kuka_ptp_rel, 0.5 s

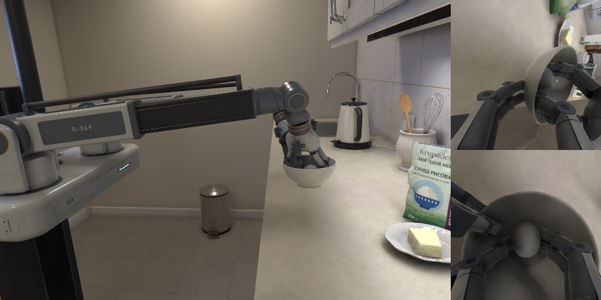R joints -13 94 259 17 -78 42, 762 61 107, 20 34 -92, 86 -51 0, 38, tips 0 -28 146, 12 28 147, -12 26 147. L joints 9 92 207 41 -82 101, 733 115 116, 25 -62 -75, 28 -69 67, 0, tips 0 8 145, 12 -8 146, -12 -7 146. Torso joints 671. Camera 680 -808 399, -18 95 -24, 98 17 -6

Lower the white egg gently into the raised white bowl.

R: PTP_REL {A1 -0.03, A2 -0.16, A3 0.2, A4 0.00, A5 0.16, A6 -0.02}
R: GRIP(23.2)
R: SET_thumb({thumb_x 0.0, thumb_y -6.0, thumb_z 1.7})
R: SET_index({index_x 0.0, index_y 4.8, index_z 1.3})
R: SET_middle({middle_x 0.0, middle_y 3.2, middle_z 0.6})
